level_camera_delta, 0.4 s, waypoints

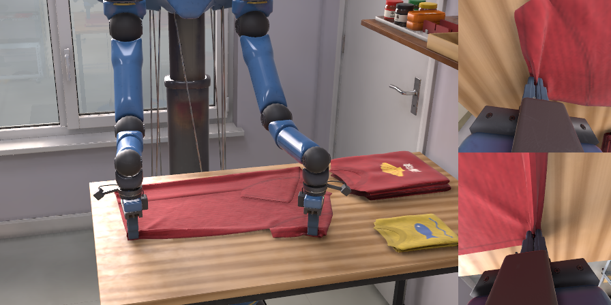R -270 929 1586, 1 100 -1, 28 -1 -96, 6. L 254 926 1610, 2 100 -1, 24 1 97, 5. Base. Camera 944, 0 39 92, 100 -1 0

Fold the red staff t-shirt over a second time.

R499493503493500497495 L498470506491499492495 B500500500
